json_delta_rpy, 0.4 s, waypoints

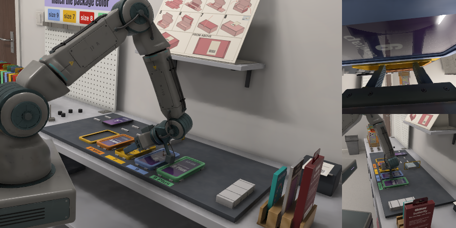R 438 180 797, -33 74 -59, -91 -41 0, 61. Base. Camera 16 -801 1223, 48 84 -26, 88 -47 9

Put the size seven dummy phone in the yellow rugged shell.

{"arm": {"position": {"x": -6.9, "y": 33.9, "z": 26.4}, "rotation": {"roll": -4.2, "pitch": -2.3, "yaw": 8.5}, "grip": 0.58}}
